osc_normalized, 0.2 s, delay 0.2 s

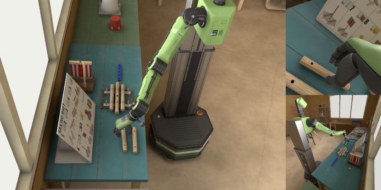R 510 -588 60, -1 13 -99, -6 -99 -13, 34, tips 15 22 124, 24 71 125, 6 71 125, -10 40 66. Base. Camera 1537 -795 1482, -67 19 -72, 18 98 8

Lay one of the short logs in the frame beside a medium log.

[-0.012, 0.001, -0.069, 0.010, -0.003, 0.003, 0.29, 0.000, 0.000, 0.000, 0.000, 0.000, 0.000, 0.000, 0.000, 0.000, 0.000, 0.000, 0.000, 0.000, 0.000, 0.000]
